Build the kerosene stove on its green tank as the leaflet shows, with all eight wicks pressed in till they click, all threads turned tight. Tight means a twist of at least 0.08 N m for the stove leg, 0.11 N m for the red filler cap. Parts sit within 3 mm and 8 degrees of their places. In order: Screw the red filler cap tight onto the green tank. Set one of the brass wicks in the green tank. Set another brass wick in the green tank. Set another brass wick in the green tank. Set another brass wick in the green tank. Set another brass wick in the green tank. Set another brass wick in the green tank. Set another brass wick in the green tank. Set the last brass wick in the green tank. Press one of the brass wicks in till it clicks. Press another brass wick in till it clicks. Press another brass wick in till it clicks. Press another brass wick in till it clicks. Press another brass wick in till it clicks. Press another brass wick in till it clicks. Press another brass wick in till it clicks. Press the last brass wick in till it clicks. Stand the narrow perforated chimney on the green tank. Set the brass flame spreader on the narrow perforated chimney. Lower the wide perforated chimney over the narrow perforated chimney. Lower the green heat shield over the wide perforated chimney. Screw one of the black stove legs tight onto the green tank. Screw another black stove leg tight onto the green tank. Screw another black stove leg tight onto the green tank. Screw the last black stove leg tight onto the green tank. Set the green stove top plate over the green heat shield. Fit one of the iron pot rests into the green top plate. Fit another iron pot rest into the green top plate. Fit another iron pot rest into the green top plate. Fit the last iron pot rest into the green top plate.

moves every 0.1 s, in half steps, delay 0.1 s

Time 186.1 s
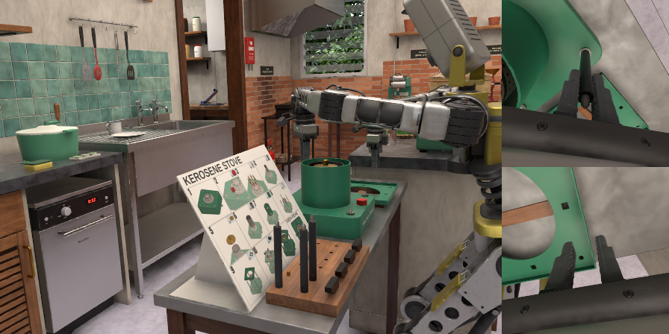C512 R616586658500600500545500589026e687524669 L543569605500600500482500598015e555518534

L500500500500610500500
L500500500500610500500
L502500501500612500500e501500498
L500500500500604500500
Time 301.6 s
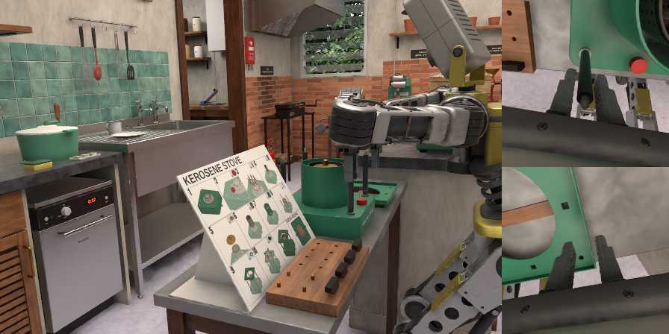C512 R616586658500600500545500589026e687524669 L566570539500600500555500584024e550523469

L501500498500392500500
L500500500500390500500
L500500500500390500500e502488501
L500500500500406500476
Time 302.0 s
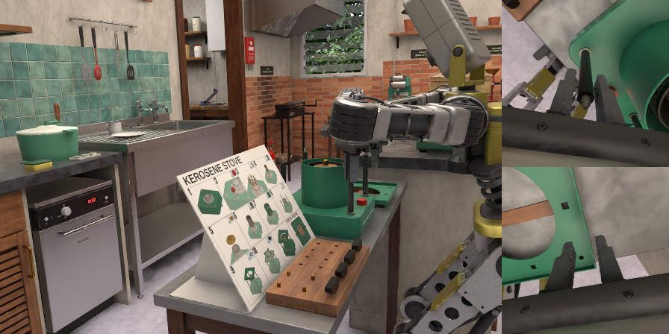C512 R616586658500600500545500589026e687524669 L566570539500600500465500594024e550521468

L500500500500484500500
L500500500500566500500
L500500500500602500500
L500500500500610500500e499506502
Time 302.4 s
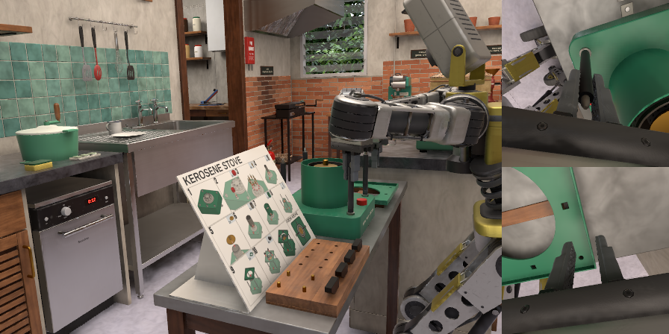C512 R616586658500600500545500589026e687524669 L566570539500600500452500588015e550520468

L500500500500612500500
L500500500500612500500
L500500500500610500500e499504497
L500500500500610500500
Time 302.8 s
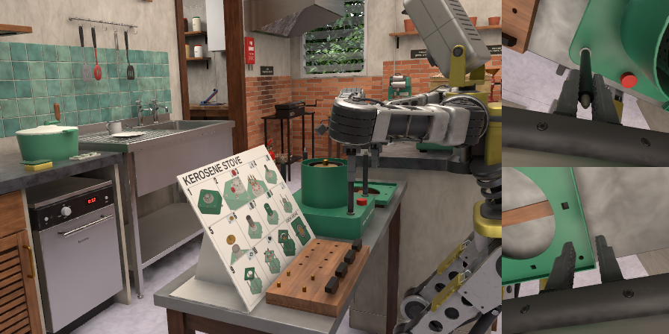C512 R616586658500600500545500589026e687524669 L566570539500600500532500595016e550522469

L502500501500612500500
L500500500500612500500
L499500502500610500500e499502502
L499500502500604500500
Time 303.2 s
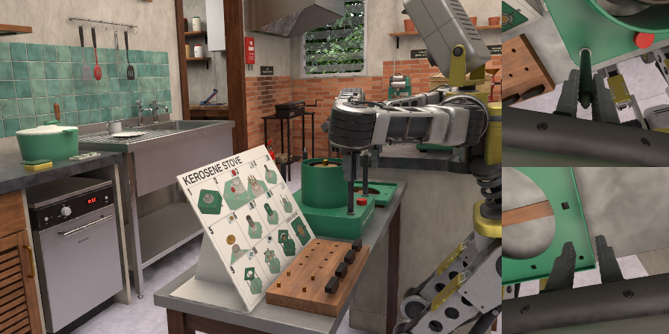C512 R616586658500600500545500589026e687524669 L566570539500600500592500540016e550524469

L501500498500566500500
hold
L500500500
L500500500500502500500
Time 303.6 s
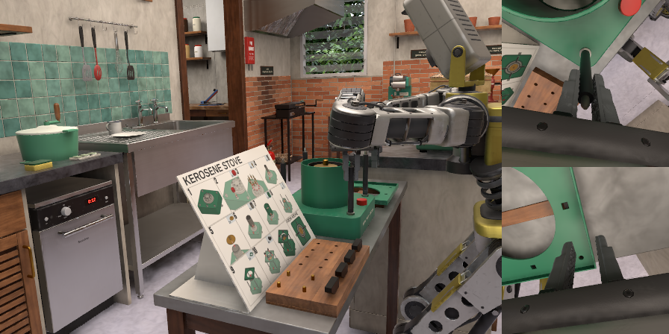C512 R616586658500600500545500589026e687524669 L566570539500600500600500492015e550524469

hold
hold
L500500500500500500510
L500500500500500500509
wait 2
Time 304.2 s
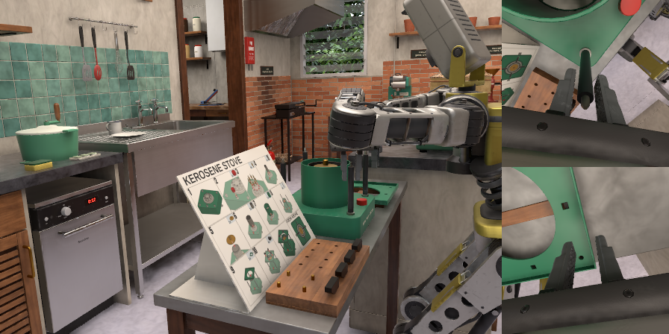C512 R616586658500600500545500589026e687524669 L566570539500600500600500492024e550524469

L500496500
L500476500
L500454500
L502440501
L501438504
